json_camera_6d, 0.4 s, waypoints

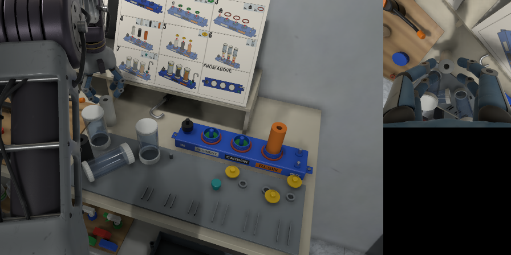R -251 -102 964, -2 69 72, 90 -30 32, 39, tips 19 -28 146, 18 28 146, -18 28 146, -18 -28 146. Camera 748, 2 -70 -72
{"arm": {"position": [-0.251, -0.102, 0.964], "rotation": [-0.437, -0.656, 0.616, 0.899, -0.302, 0.316], "gripper": 0.039, "thumb": [0.019, -0.028, 0.146], "index": [0.018, 0.028, 0.146], "middle": [-0.018, 0.028, 0.146], "ring": [-0.018, -0.028, 0.146]}}

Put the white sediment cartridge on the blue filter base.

{"arm": {"position": [-0.252, -0.078, 0.986], "rotation": [-0.444, -0.653, 0.613, 0.896, -0.308, 0.321], "gripper": 0.039, "thumb": [0.019, -0.028, 0.147], "index": [0.018, 0.028, 0.147], "middle": [-0.018, 0.028, 0.146], "ring": [-0.018, -0.028, 0.146]}}
